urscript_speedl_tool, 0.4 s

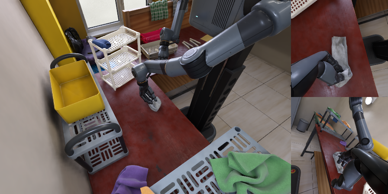R 111 611 815, -5 97 -25, -21 -25 -94, 52, tips 17 13 124, 27 81 125, 6 81 125, -16 81 121. L 33 696 585, 64 60 -48, 47 -80 -37, 0, tips 16 -36 124, 24 -52 125, 6 -52 125, -13 -48 121. Base. Camera 743, -2 75 66, 100 3 0

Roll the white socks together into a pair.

speedl(in_tool([0.000, 0.000, 0.000, 0.00, 0.00, 0.00]), a=5) # right
rq_move(117) # right
set_thumb([0.000, 0.000, 0.000]) # right
set_index([0.000, 0.000, 0.000]) # right
set_middle([0.000, 0.000, 0.000]) # right
set_ring([0.000, 0.000, 0.000]) # right
speedl(in_tool([0.015, -0.015, -0.013, 0.00, -0.28, 0.22]), a=5) # left
rq_move(255) # left
set_thumb([0.000, 0.000, 0.000]) # left
set_index([0.000, 0.000, 0.000]) # left
set_middle([0.000, 0.000, 0.000]) # left
set_ring([0.000, 0.000, 0.000]) # left
set_base([0.000, 0.000, 0.000])
